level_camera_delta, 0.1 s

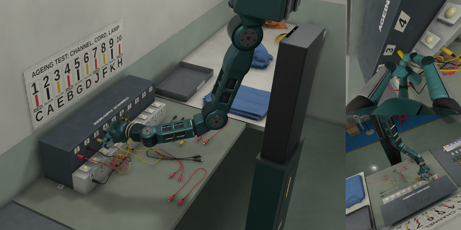R -259 1072 1488, -66 65 37, 57 76 -32, 15, tips 0 29 105, 7 4 149, -8 5 149. Base. Camera 2009, 1 53 84, 100 -3 0

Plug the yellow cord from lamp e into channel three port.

R490499506501500500486t500500500i489494492m508496495 B500500500
